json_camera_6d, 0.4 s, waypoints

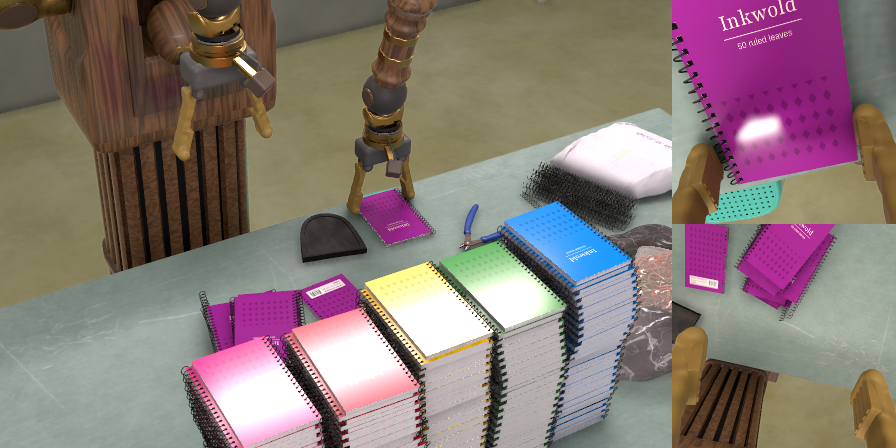R -146 -112 1401, -1 80 60, -88 27 -39, 100. L 78 -46 1892, 0 80 60, -90 26 -35, 92. Camera 1108, 1 -80 -60
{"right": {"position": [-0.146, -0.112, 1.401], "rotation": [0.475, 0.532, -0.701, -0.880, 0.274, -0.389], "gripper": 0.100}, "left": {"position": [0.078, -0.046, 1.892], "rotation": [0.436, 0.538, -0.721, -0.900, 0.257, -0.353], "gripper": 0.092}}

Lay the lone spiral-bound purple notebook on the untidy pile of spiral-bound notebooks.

{"right": {"position": [-0.145, -0.112, 1.401], "rotation": [0.475, 0.531, -0.702, -0.880, 0.274, -0.388], "gripper": 0.100}, "left": {"position": [0.050, -0.074, 1.931], "rotation": [0.468, 0.529, -0.708, -0.884, 0.269, -0.383], "gripper": 0.088}}
